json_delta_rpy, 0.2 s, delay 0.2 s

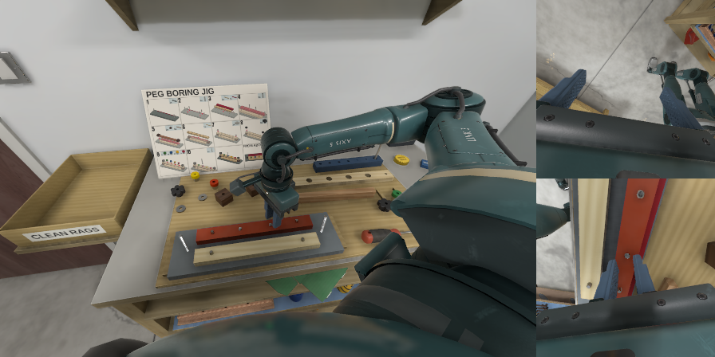R 349 -247 78, 0 4 -100, 100 -5 0, 23. L 271 514 289, 0 0 -100, 0 -100 0, 110. Base. Head -36 42. Camera 97 -49 501, 60 -44 -67, -59 -81 0

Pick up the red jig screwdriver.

{"right": {"position": {"x": -20.0, "y": -23.6, "z": 17.1}, "rotation": {"roll": 3.0, "pitch": 1.1, "yaw": 16.2}, "grip": 0.44}}
